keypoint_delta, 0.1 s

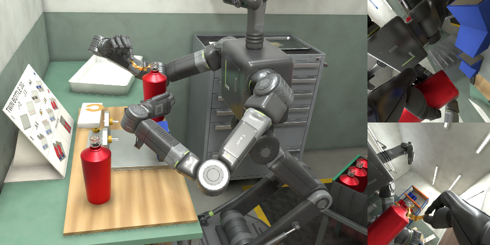R -169 411 1261, 48 42 -77, 38 -89 -25, 0, tips 14 40 125, 16 54 126, 6 44 70, -10 40 62, -21 39 57. L -76 560 1230, -25 9 96, -97 -2 -25, 70, tips 16 0 125, 21 -85 126, 4 -85 126, -12 -86 121, -26 -88 109. Base. Camera 762, 2 46 89, 100 -5 0

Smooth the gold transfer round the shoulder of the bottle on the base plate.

R500500500t501507498i501494498m500500499r500501499l500501499 L500499500515500504486500496t499444489i500529495m500517497r500509499l500502501 B500500500
